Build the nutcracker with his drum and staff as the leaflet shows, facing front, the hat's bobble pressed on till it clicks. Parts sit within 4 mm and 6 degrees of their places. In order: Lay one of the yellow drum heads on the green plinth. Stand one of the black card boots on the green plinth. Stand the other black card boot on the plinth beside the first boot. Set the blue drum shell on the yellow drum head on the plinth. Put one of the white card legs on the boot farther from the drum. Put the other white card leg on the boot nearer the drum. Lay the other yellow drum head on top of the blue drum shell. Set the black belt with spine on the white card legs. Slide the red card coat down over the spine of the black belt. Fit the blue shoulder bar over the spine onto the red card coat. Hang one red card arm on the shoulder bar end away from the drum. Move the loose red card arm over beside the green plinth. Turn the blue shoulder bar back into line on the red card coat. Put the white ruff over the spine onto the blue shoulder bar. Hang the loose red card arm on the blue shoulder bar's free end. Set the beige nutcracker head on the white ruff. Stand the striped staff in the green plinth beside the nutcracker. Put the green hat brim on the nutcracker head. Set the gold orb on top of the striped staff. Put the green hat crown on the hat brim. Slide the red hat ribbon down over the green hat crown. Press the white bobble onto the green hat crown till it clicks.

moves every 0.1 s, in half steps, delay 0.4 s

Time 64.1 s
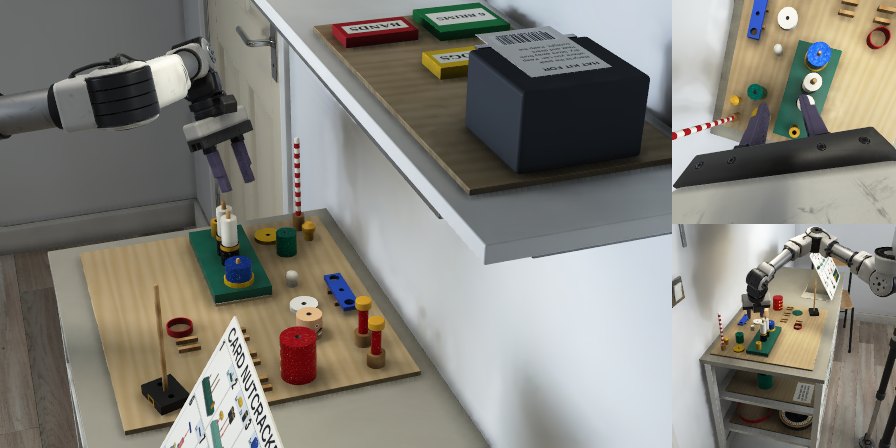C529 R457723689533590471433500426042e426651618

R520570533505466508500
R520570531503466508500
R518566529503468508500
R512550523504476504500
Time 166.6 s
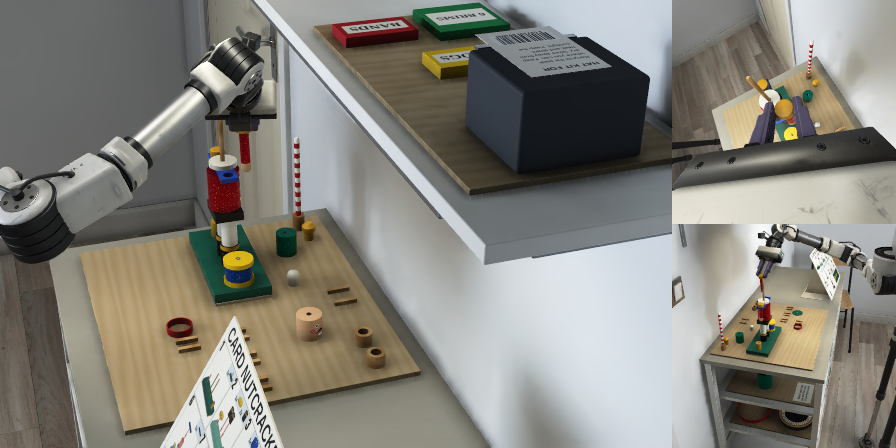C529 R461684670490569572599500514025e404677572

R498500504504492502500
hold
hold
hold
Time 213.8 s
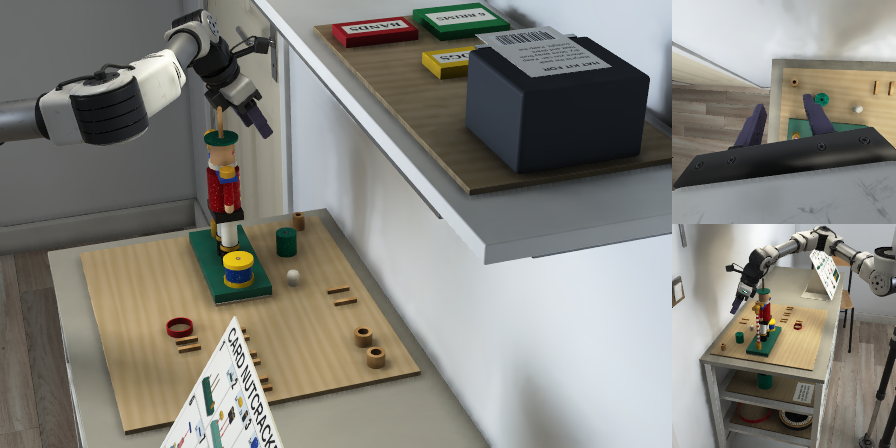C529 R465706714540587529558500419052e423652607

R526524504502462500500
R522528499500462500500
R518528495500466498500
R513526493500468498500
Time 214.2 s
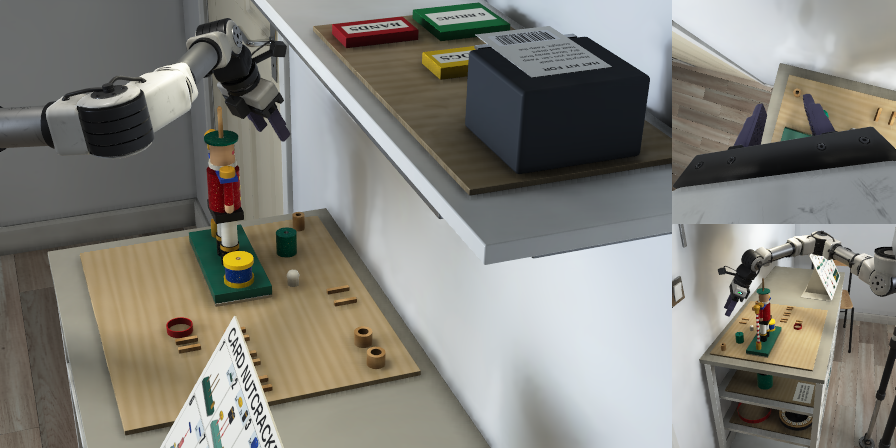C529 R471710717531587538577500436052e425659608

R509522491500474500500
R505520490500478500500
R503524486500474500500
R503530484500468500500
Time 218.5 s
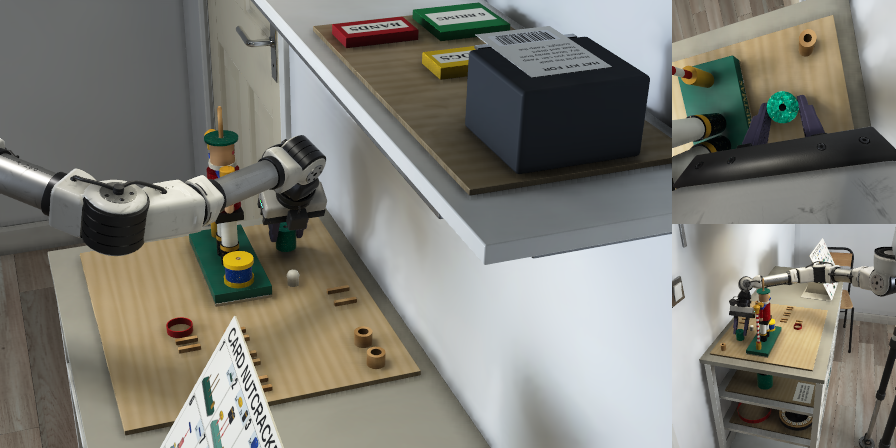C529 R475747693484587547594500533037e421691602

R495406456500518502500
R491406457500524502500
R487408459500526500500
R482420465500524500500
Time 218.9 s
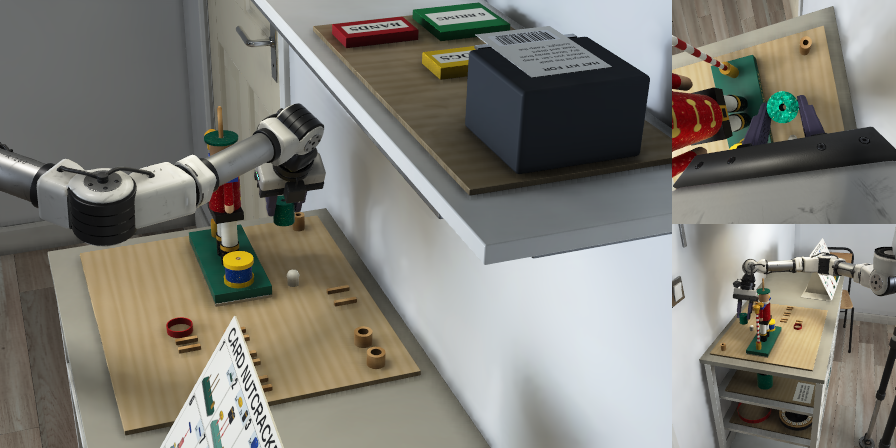C529 R475728684486587548595499530037e419682593

R480434473500520500500
R483454481500514500500
R485464487500510502500
R475452486500514502500
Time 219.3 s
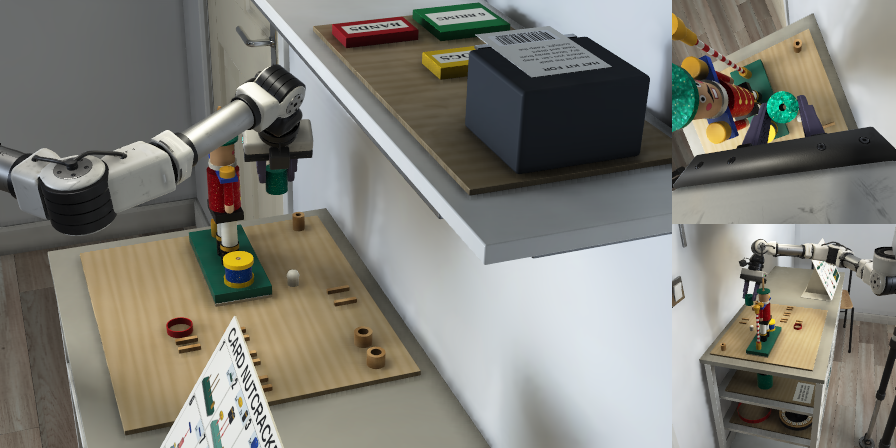C529 R473708675494587549599500512037e413672582

R463434485500522500500
R451422489500526500500
R442418496500526500500
R437422506500518500500
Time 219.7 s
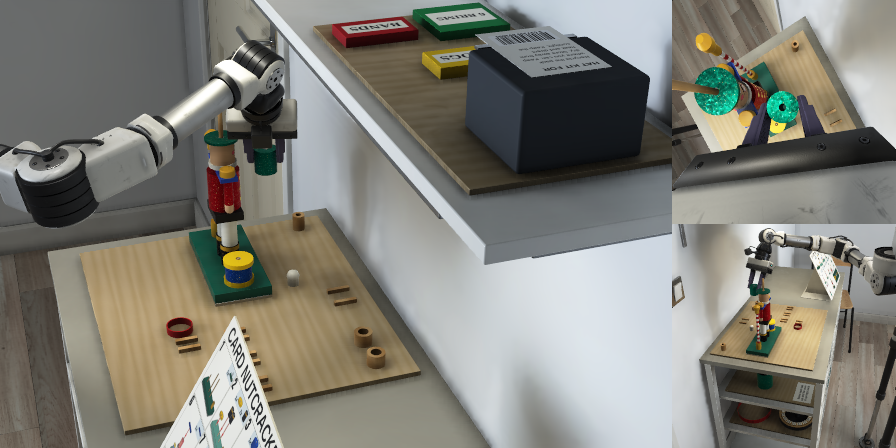C529 R469700672498587549600500503037e410668578

R439430510500510500500
R453448509
R471468508
R486486505500500502500
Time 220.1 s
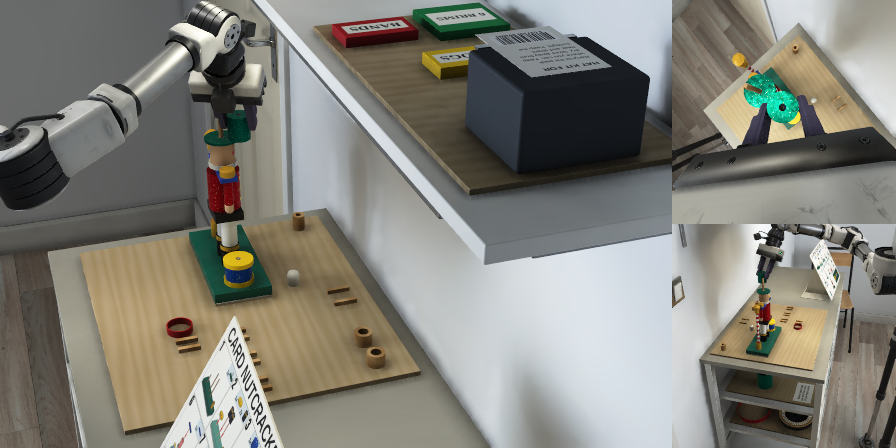C529 R456681670509587549599499483037e400655571

hold
hold
hold
R502500500
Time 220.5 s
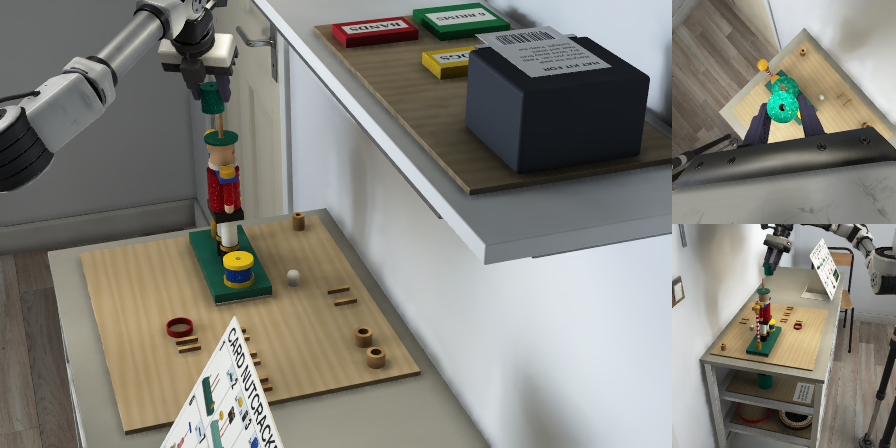C529 R449673671510587548598499481037e398649570

hold
hold
hold
R503500514
R508502529
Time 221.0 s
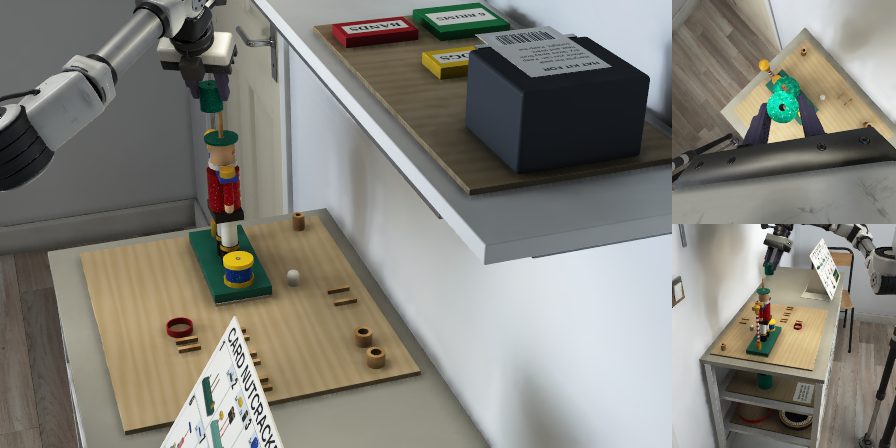C529 R449673671509587548598500481037e398649570

R509506539
R508508537
R504510524
R503514508
R502516502
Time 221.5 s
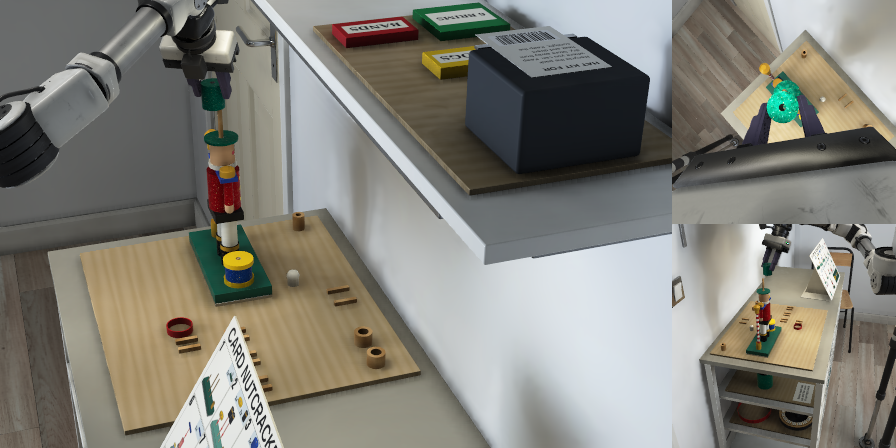C529 R450673674509587548598500481037e400649572

R500514500
hold
hold
hold
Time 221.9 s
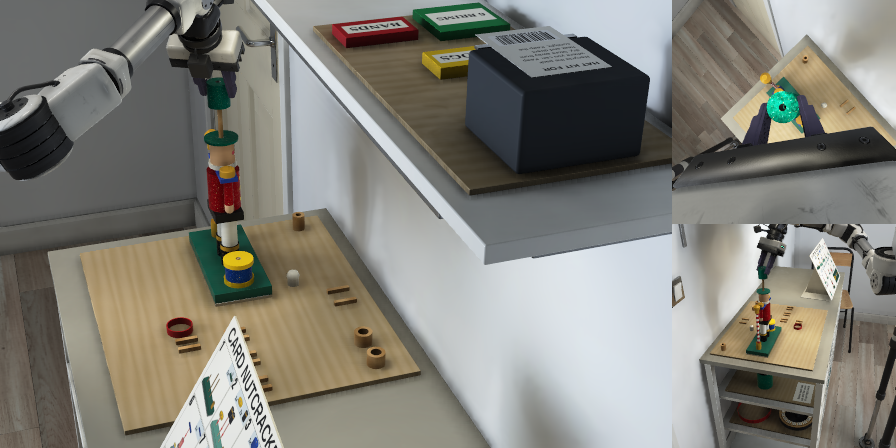C529 R451675680509587548598500481037e403649575

R500514500
R500528500
R500544500
R500552500
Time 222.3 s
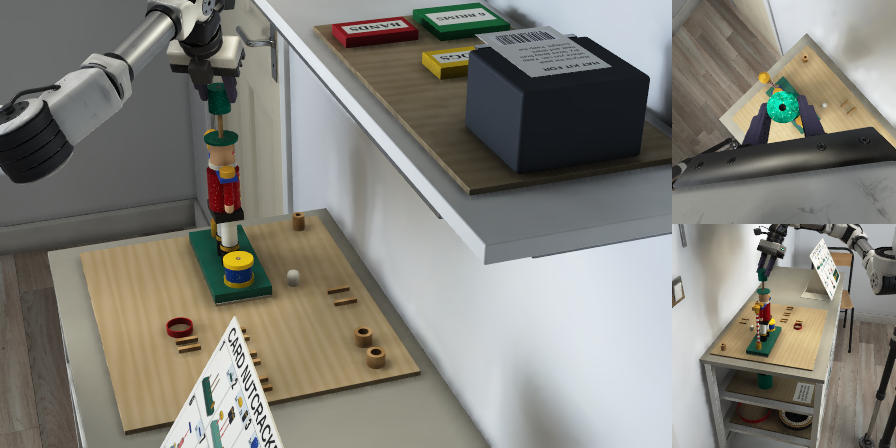C529 R451677680509587548598500481037e403650575

R500544500
R500526498
hold
R500502500
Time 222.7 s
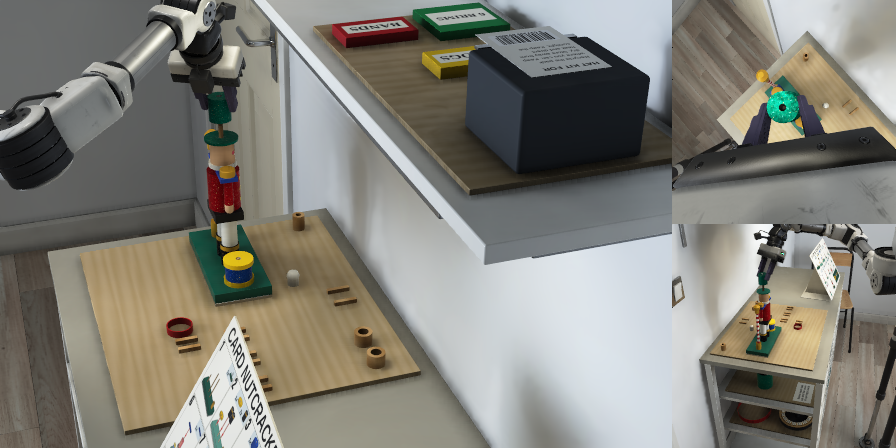C529 R451684680509587548598500481037e403654574

hold
hold
R500500500500500500515
hold
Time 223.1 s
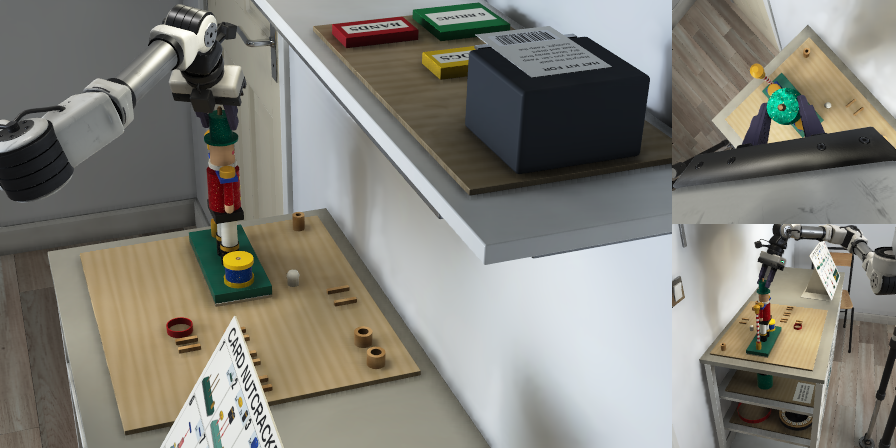C529 R451689680509587548598500481037e403655573

hold
hold
hold
hold
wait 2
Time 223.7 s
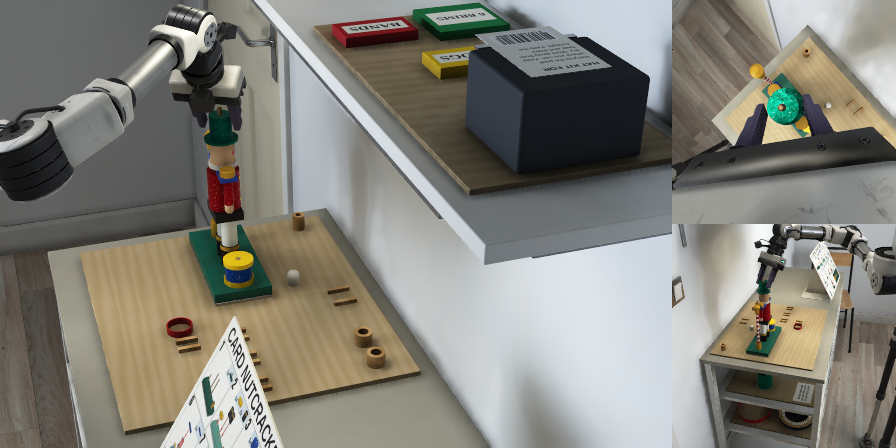C529 R451689680509587548598500481052e403655573

R498492494
R495488482
R488496463
R481512449
R480540439
R478568434
R480584437
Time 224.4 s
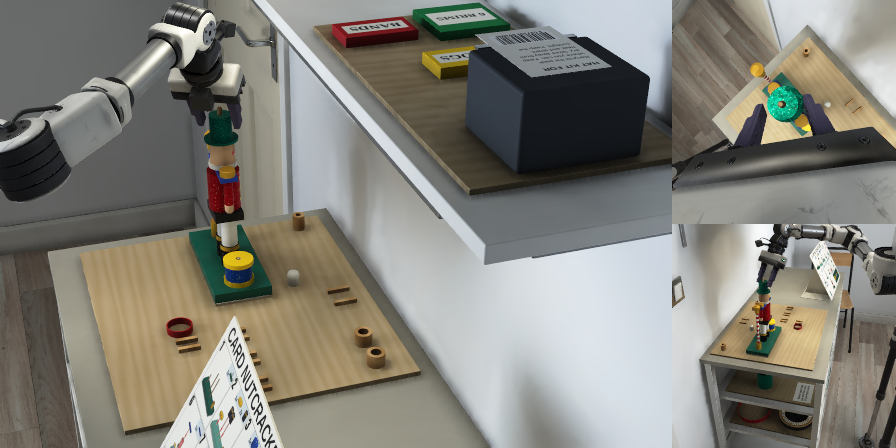C529 R450688677510587548598500481052e400655570

R482590441
R482592443
R482592443
R482592443500500500500
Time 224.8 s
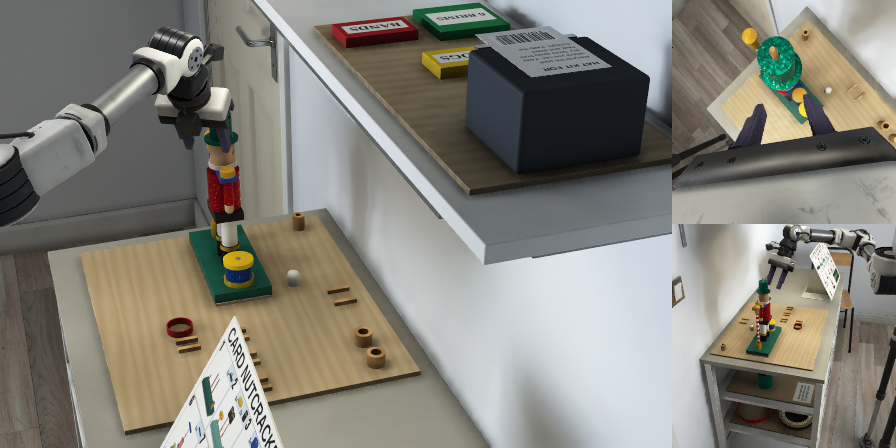C529 R446696665510587548598500481052e392662562

R482592445
R482590445
R482590443
R482590445
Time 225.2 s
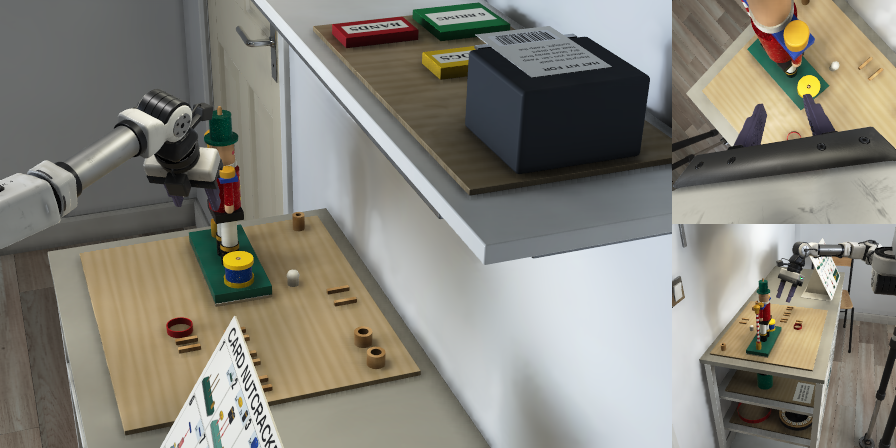C529 R443716653510587549598500481052e380674554

R481584449
R487562461
R492540473
R497518488
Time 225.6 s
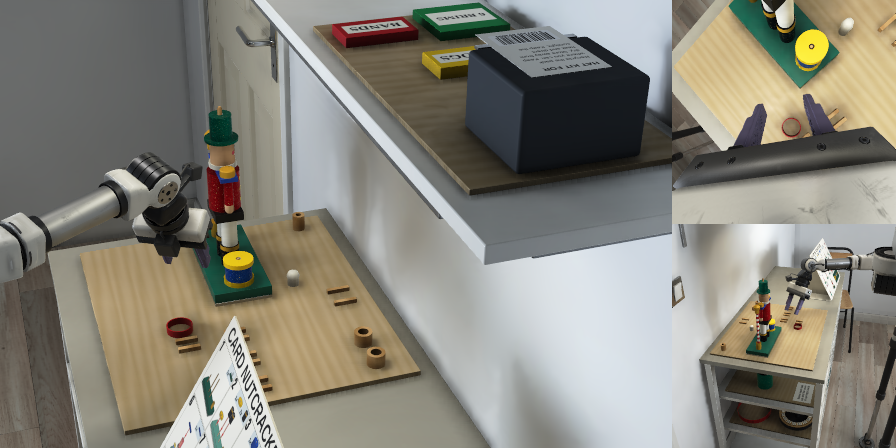C529 R439735641510587549598500481052e367685550

R498506496
R500500500
hold
hold
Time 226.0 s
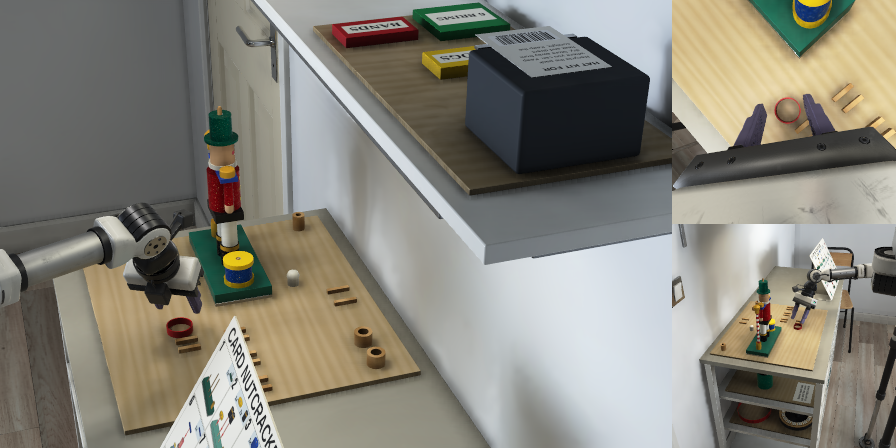C529 R436749632510587549598500481052e358692549

R500514500
R500528500
R500534500
R500532500
R500520500
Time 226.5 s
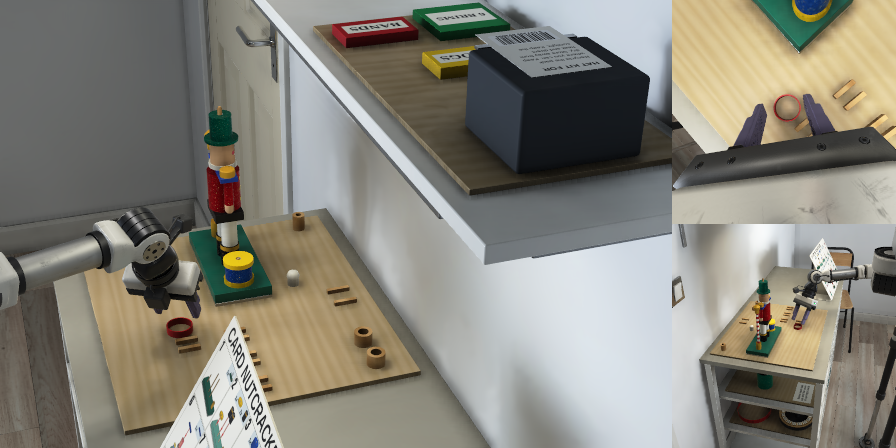C529 R436751632510587549598500481052e358692549

hold
hold
R500498500500500500489
hold
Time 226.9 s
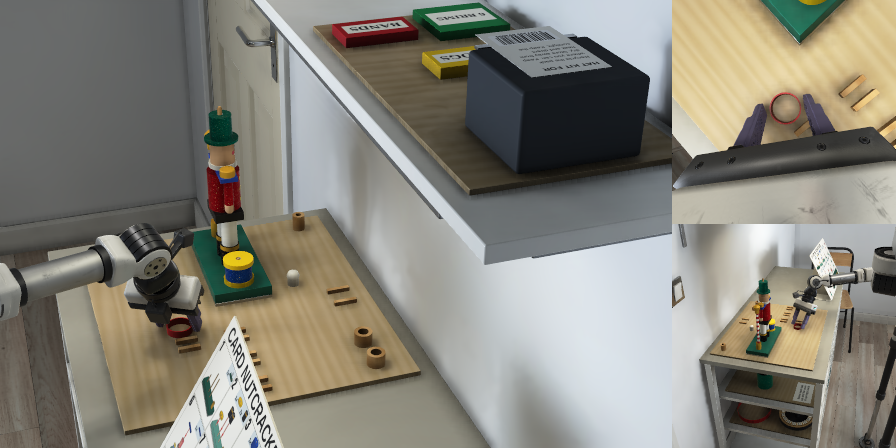C529 R436757632510587549598500481052e358695549

hold
hold
hold
hold
R500500500500500500506
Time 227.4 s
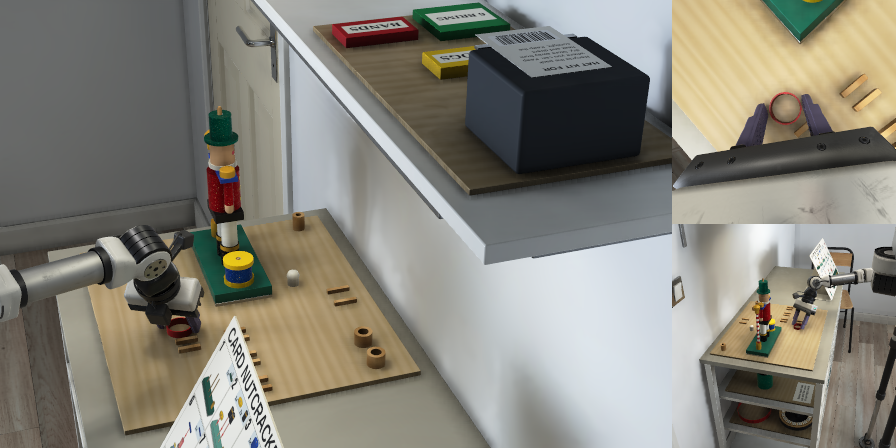C529 R436757632510587549598500481043e358695549

hold
hold
hold
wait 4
R500500500500500500493
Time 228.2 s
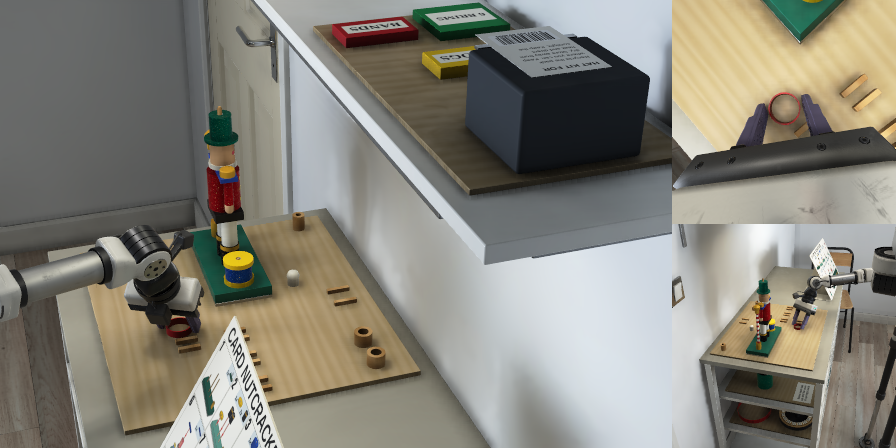C529 R436757632510587549598500481048e358695549

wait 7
R502484502
R503466508
R507442520500502500500
R512424535500504500500e528474500
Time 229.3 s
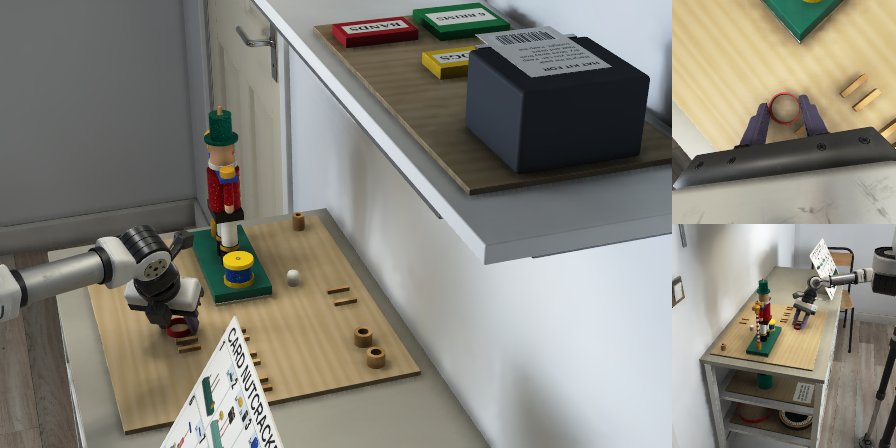C529 R436757632510587549598500481042e358695549

R515410543500506500500
R515402547502508500500
R515400547500510500500
R517400547500510500500
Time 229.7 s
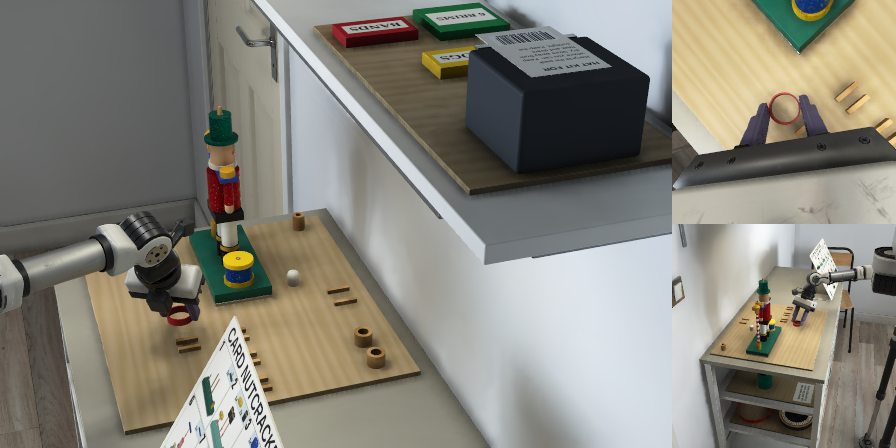C529 R437748635510587549598500480042e362690549

R517400547500508500500
R517400547502508500500
R517402547502508500500
R515402547500508500500
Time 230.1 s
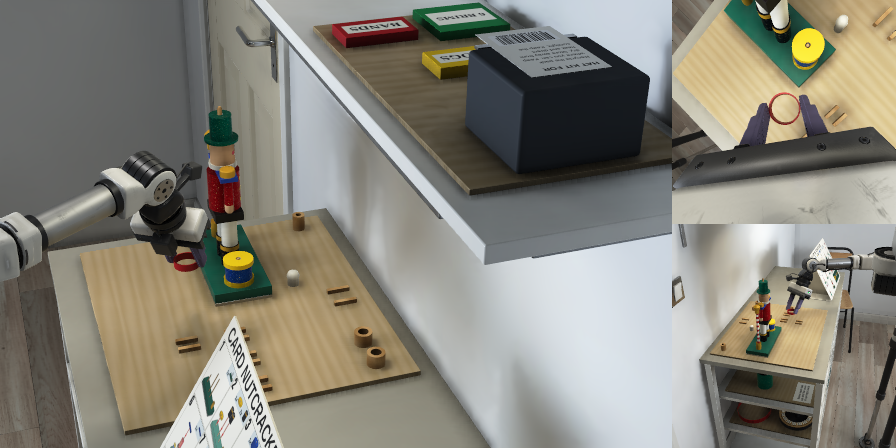C529 R440727645513587548597500474042e372679551

R515400547500508500500
R517400547500510500500
R517404551500510500500
R518410555502508498500
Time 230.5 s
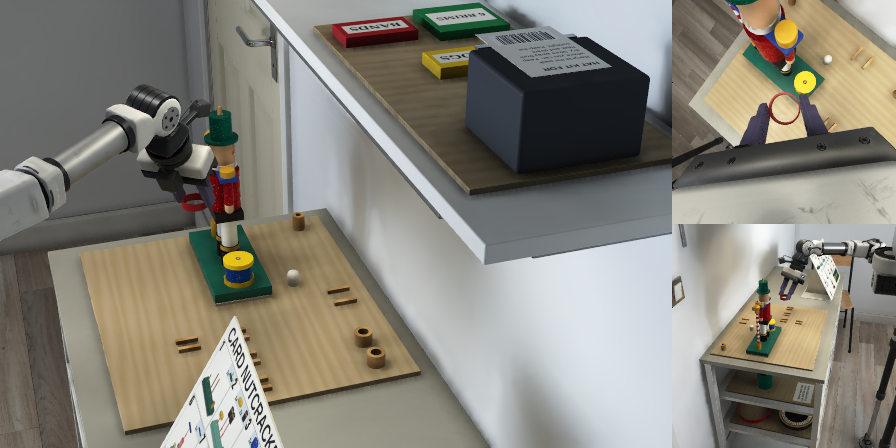C529 R443705655516587547595500468042e382666556

R520430563502508498500
R521456568500508500500
R520484559
R515502543500504500500
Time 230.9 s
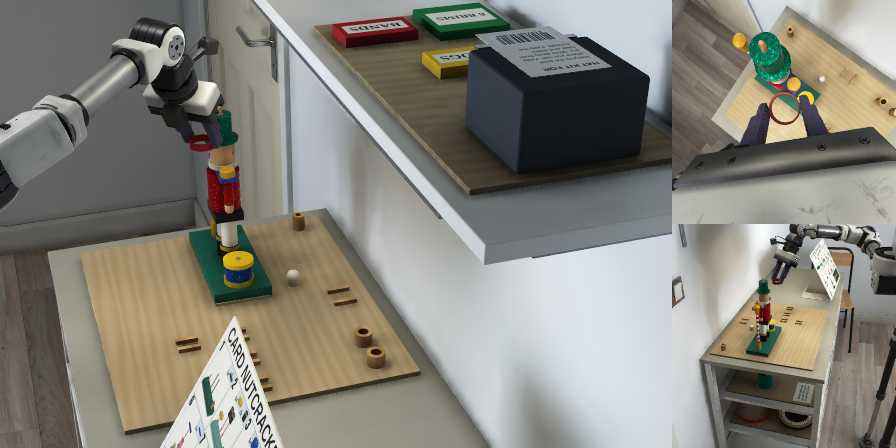C529 R446687664519587545593500462042e389654562

R507506520
hold
R500500500
hold
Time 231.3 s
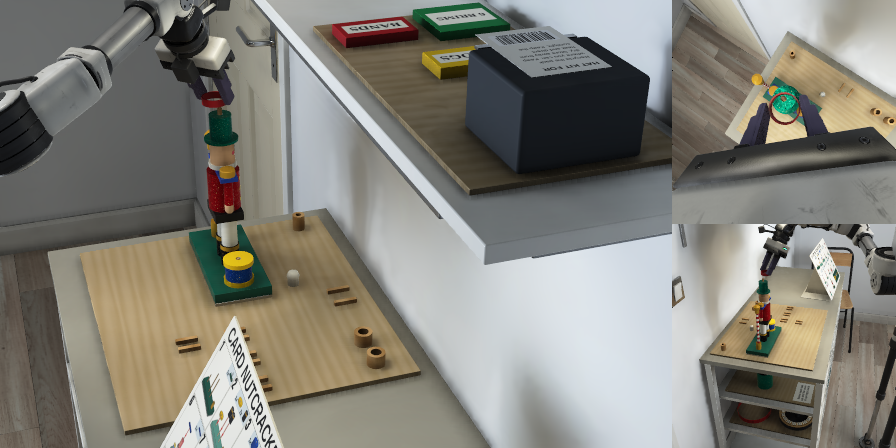C529 R450676678521587544591500458042e399645572

hold
R500512498505500508500
R502522496509500517500
R504524496509500517500
R502518498507500513500
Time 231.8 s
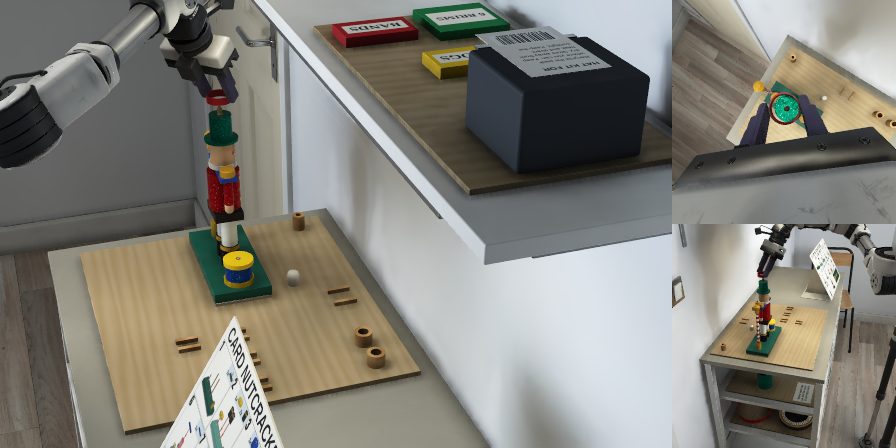C529 R451677680522587544590500456042e400644574

R500512500503500508500
R498508500
R498506500
R498504500
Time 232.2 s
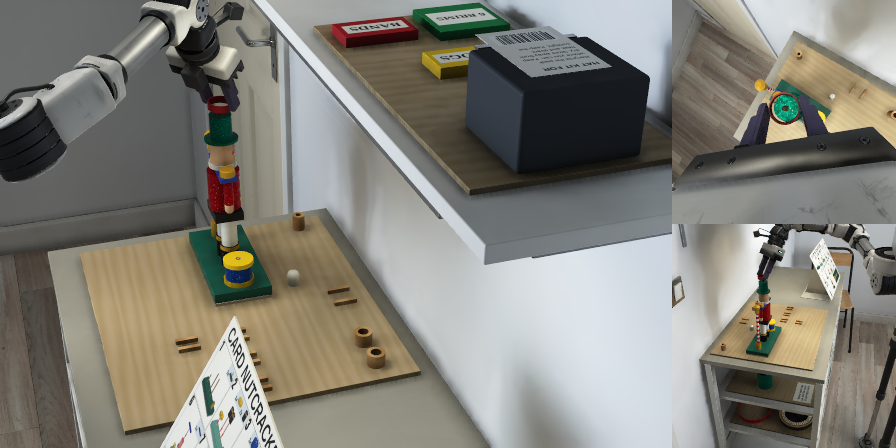C529 R452680680514586549590510457042e402649574

R498504502500500498500
R498504502498500494500
R500502500495500490500
R500502500493500487500
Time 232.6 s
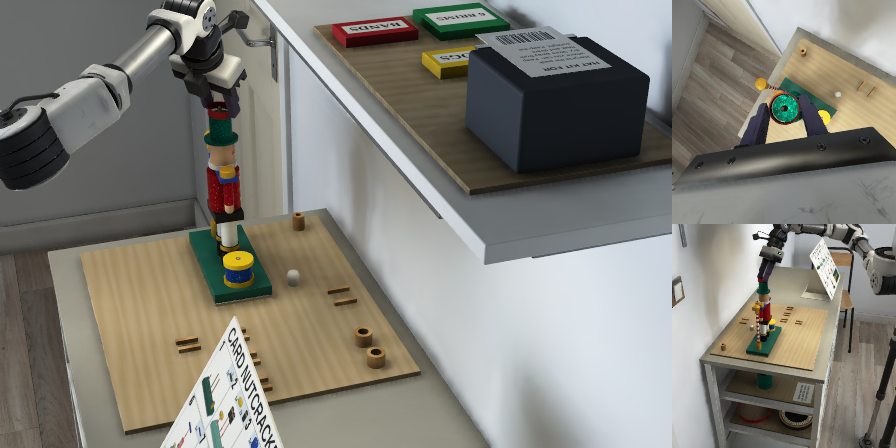C529 R451683680511586550589514457042e402651573

R500506500493500485500
R500508500493500487500
R500512500
R500514500498500498500
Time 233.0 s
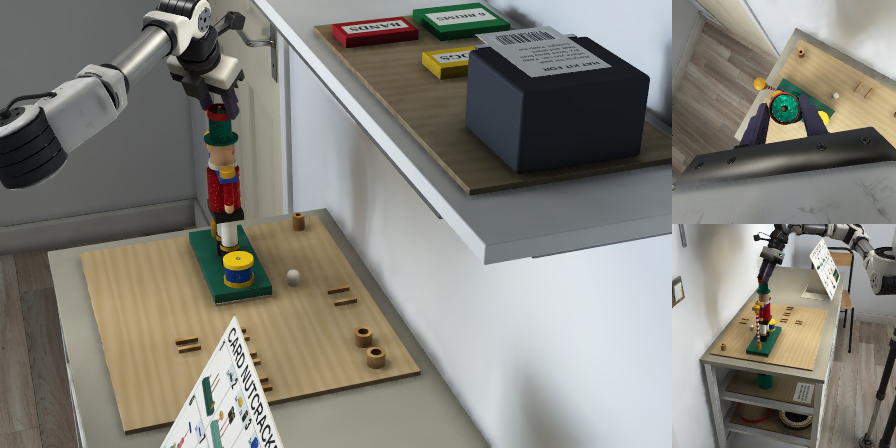C529 R451683680514586549590509457042e401650573

R500510500
hold
hold
R500508500
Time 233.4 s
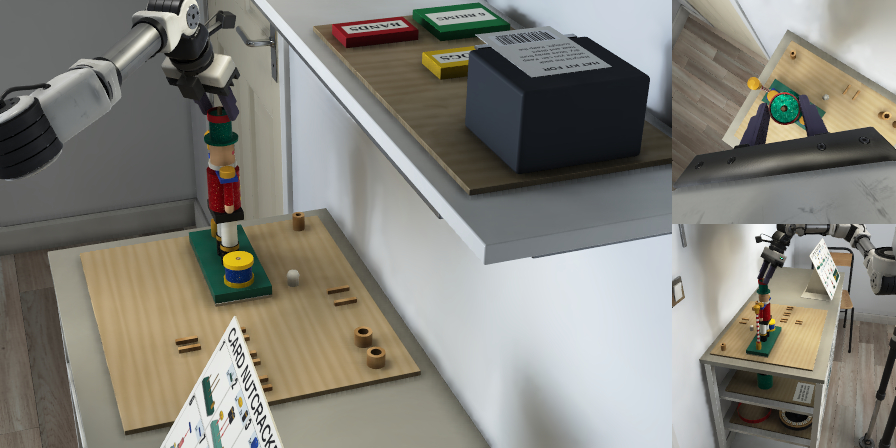C529 R451685680521587545590500457042e400648573

R500518500
R500526500
R500528500
R500522500
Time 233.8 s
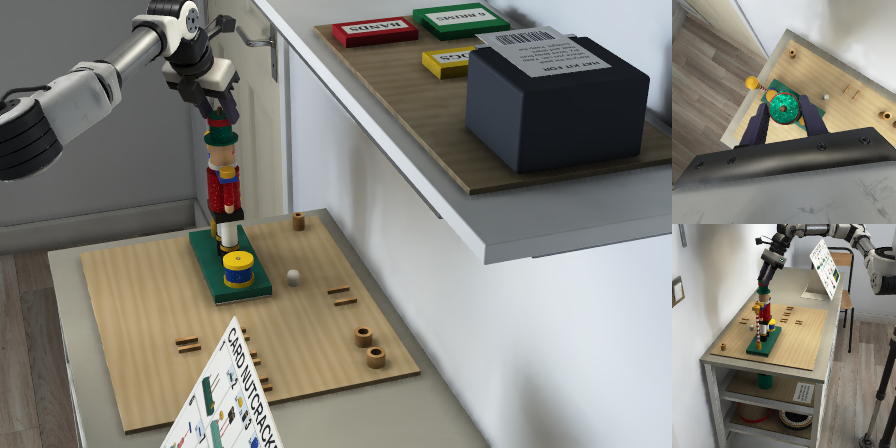C529 R451686680522587544590500457042e400648573

R500514500
R500508500
hold
hold
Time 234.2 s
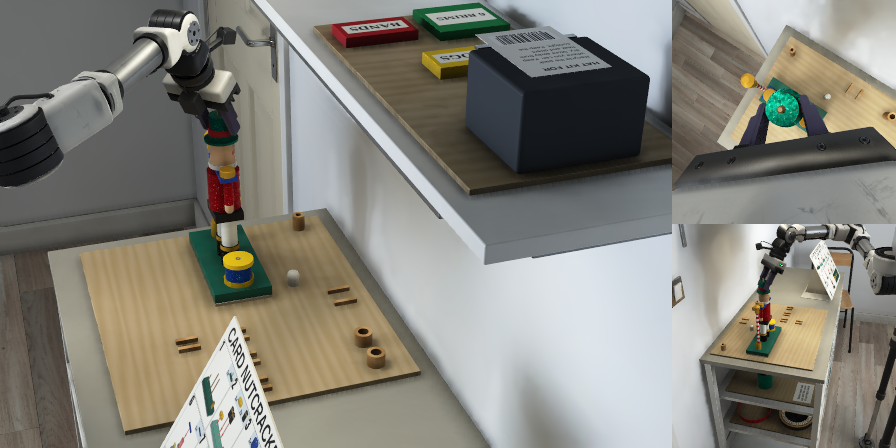C529 R451692680522587544590500457043e401650572

hold
R500500500500500500509
hold
hold
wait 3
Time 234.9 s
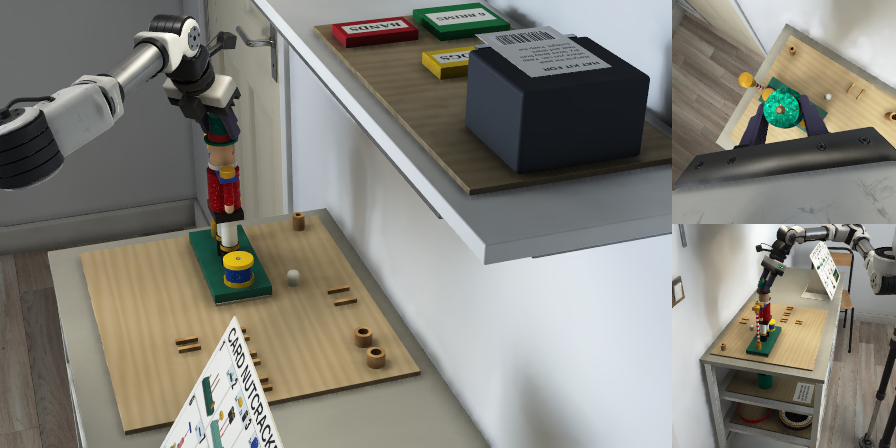C529 R451693680522587545590500457043e401651572

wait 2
R499492492
R495488480
R489492459
R490502443498500502500
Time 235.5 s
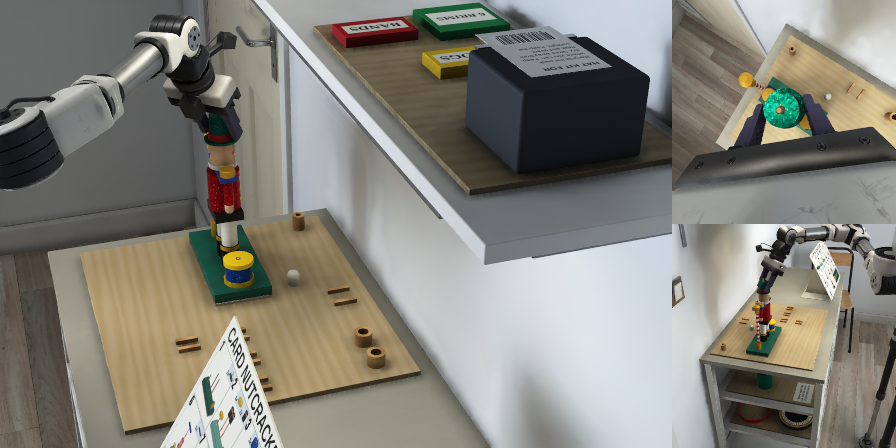C529 R451693680522587545590500457052e401651572

R510518437496500502500
R538536440494500504485
R564550450494500504500
R579558461494500504500
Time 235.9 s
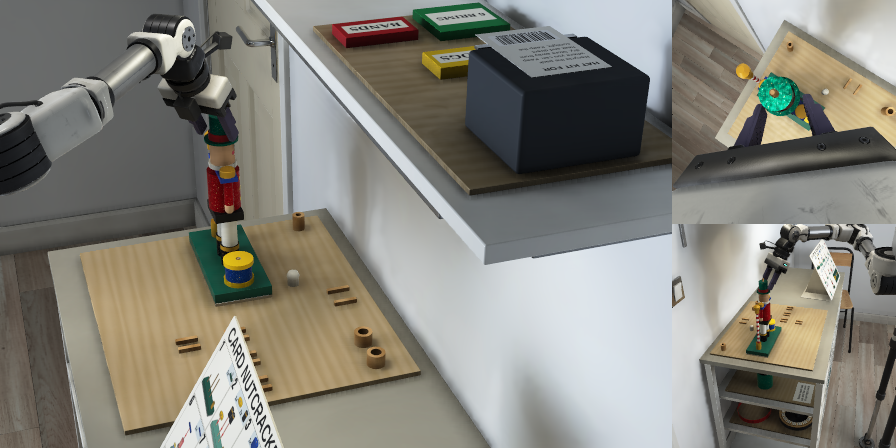C529 R450692672521587544590500456052e395652567

R582564469492500503500
R580570475492500503500
R569582489492500503500
R556592502492500503500
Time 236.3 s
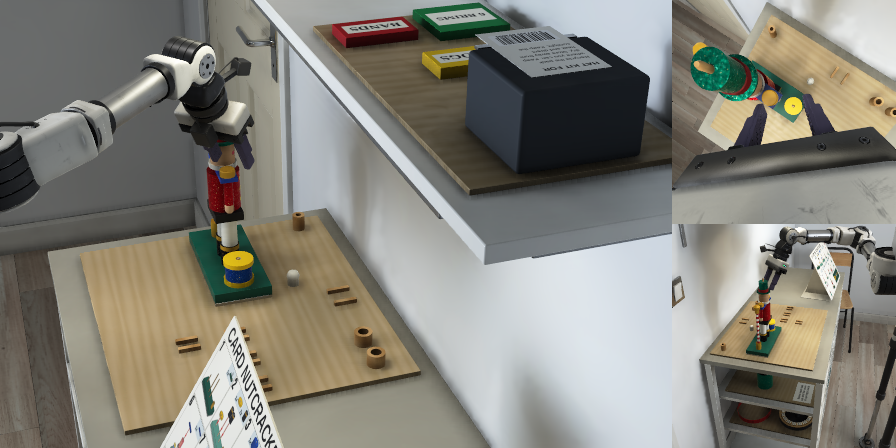C529 R462701661519589540590500457046e396658566

R537600515492500501500
R522604526492502501500
R512602533492502503500
R506594532492500503500
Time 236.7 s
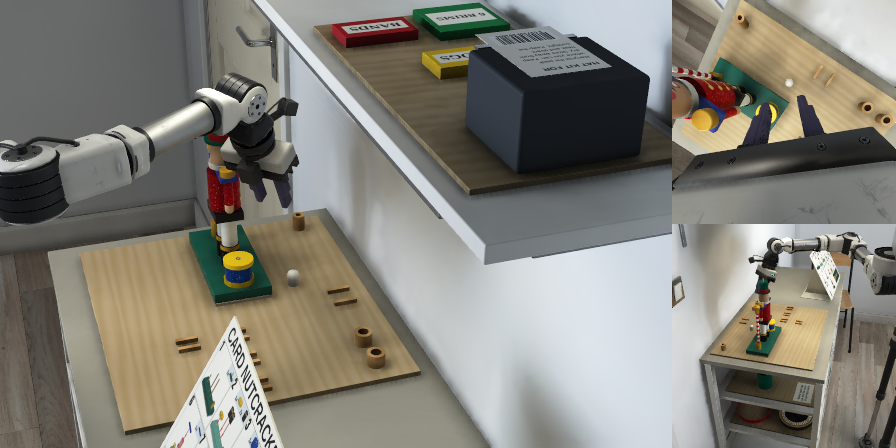C529 R477719659516592535590501457037e405665573

R504570524
R503544516496500500500
R501520508
hold
